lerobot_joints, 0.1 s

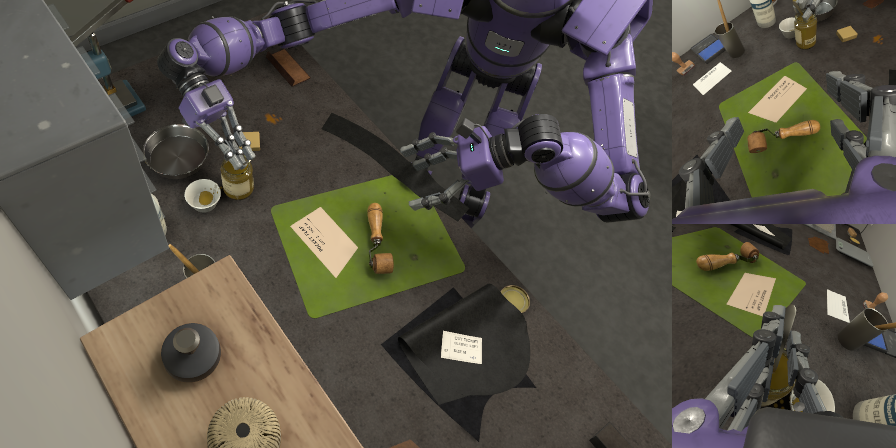R joints 45 63 19 66 111 -89 -78, 638 -431 128, 44 79 -42, 90 -43 13, 11. L joints 77 43 -20 115 -105 78 0, 586 -63 209, 29 -74 -61, -93 -37 0, 100. Torso joints 422. Camera 1301 -9 1148, -50 -14 -85, -39 92 8
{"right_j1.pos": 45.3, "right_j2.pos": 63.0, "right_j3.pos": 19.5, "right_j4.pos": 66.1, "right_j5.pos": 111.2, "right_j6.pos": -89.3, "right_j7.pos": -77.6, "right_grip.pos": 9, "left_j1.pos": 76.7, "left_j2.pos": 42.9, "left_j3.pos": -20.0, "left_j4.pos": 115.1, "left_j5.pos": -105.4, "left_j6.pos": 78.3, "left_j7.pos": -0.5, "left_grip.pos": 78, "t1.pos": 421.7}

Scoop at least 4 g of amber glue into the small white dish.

{"right_j1.pos": 45.4, "right_j2.pos": 63.6, "right_j3.pos": 19.3, "right_j4.pos": 67.4, "right_j5.pos": 110.8, "right_j6.pos": -89.1, "right_j7.pos": -76.3, "right_grip.pos": 0, "left_j1.pos": 76.6, "left_j2.pos": 42.9, "left_j3.pos": -20.0, "left_j4.pos": 115.1, "left_j5.pos": -105.4, "left_j6.pos": 78.3, "left_j7.pos": -0.5, "left_grip.pos": 78, "t1.pos": 421.7}
